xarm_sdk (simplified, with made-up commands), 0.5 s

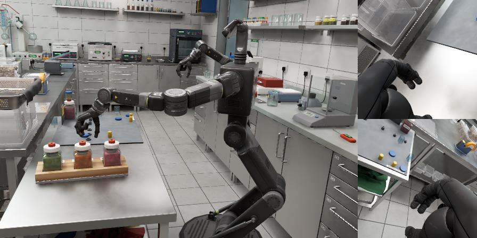R 395 -333 305, 0 0 -100, 97 25 0, 30, tips 15 25 125, 24 69 126, 6 69 125, -10 40 66, -21 39 60. L 581 512 114, 0 0 -100, -100 -8 0, 54, tips 15 -13 125, 24 -81 125, 6 -81 125, -10 -41 66, -22 -40 59. Base. Camera -219 1717 585, 29 -92 -26, -95 -31 5
right.set_servo_cartesian([394.7, -332.9, 305.5, 179.9, 0.3, 104.3])
right.set_gripper_position(263)
right.move_thumb(14.8, 24.6, 124.6)
right.move_index(24.0, 69.3, 125.7)
right.move_middle(5.9, 69.4, 125.3)
right.move_ring(-10.0, 40.0, 66.0)
right.move_little(-21.3, 38.9, 59.8)
left.set_servo_cartesian([580.6, 512.1, 114.4, -179.8, -0.2, -85.4])
left.set_gripper_position(475)
left.move_thumb(14.8, -12.7, 124.7)
left.move_index(23.9, -81.4, 125.3)
left.move_middle(6.1, -81.4, 125.5)
left.move_ring(-9.8, -40.6, 66.4)
left.move_little(-21.7, -39.6, 59.3)
base.move(0.0, 0.0, 0.0)

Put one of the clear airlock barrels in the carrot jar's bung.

right.set_servo_cartesian([399.4, -337.5, 302.6, 179.9, 0.0, 104.3])
right.set_gripper_position(267)
right.move_thumb(15.0, 24.3, 125.0)
right.move_index(24.0, 69.4, 125.7)
right.move_middle(5.8, 69.5, 125.4)
right.move_ring(-10.3, 40.8, 65.3)
right.move_little(-21.0, 38.9, 59.9)
left.set_servo_cartesian([584.8, 507.8, 114.0, -180.0, 0.0, -85.4])
left.set_gripper_position(479)
left.move_thumb(14.9, -12.4, 124.7)
left.move_index(23.9, -81.6, 125.3)
left.move_middle(6.0, -81.5, 125.4)
left.move_ring(-9.8, -40.6, 66.5)
left.move_little(-21.3, -39.5, 58.6)
base.move(60.6, -76.3, -11.8)
